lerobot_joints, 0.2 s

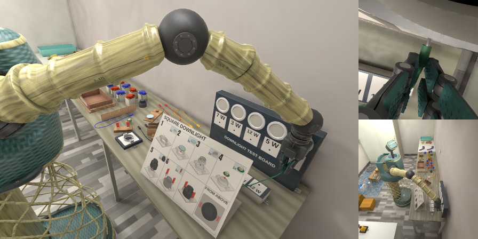R joints 120 30 -10 60 0 -48 -37, 880 -677 147, 15 2 -99, 9 -100 -1, 11. Torso joints 680. Base. Camera 205 -852 685, 51 68 -53, 82 -58 4
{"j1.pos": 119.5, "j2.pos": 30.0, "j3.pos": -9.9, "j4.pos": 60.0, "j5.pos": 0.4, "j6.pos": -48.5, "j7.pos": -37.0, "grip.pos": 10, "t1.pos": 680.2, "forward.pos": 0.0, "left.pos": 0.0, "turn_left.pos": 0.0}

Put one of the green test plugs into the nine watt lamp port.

{"j1.pos": 121.4, "j2.pos": 31.2, "j3.pos": -8.9, "j4.pos": 62.6, "j5.pos": 0.9, "j6.pos": -43.7, "j7.pos": -38.2, "grip.pos": 0, "t1.pos": 680.2, "forward.pos": 0.2, "left.pos": 0.0, "turn_left.pos": 0.1}
